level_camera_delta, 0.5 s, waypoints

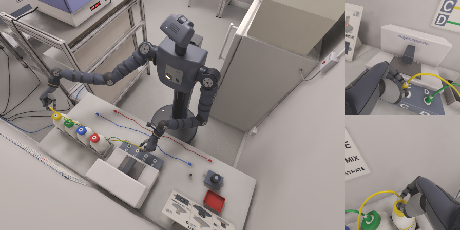R -715 995 580, 28 70 -66, -91 -2 -41, 2, tips 15 35 124, 16 60 125, 7 45 63, -11 43 56, -22 42 51. L -158 1146 376, -74 67 -6, -6 2 100, 3, tips 15 -33 124, 16 -57 125, 7 -45 63, -10 -43 56, -22 -42 51. Base. Camera 2060, 4 87 49, 100 -5 0

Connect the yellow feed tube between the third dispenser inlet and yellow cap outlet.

R494500498499501499498t501511496i502489496m500500499r500501500l501500500 L491503501501500503497t502489497i502511496r500500500l500500500 B500500500
